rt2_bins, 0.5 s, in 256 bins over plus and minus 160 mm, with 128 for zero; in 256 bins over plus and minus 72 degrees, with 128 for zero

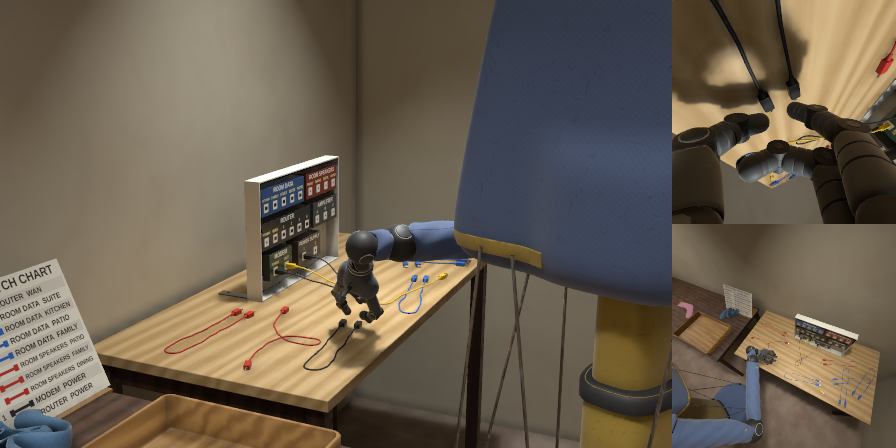R 712 -190 870, 47 -42 -78, 88 18 43, 0, tips 0 -29 170, 15 13 178, -15 -25 119. Base. Camera -653 1284 1573, 68 -70 -23, -72 -70 0

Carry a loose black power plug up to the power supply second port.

0 122 127 113 128 128 127 254 128 128 128 128 128 128 128 128 128 128 128 128
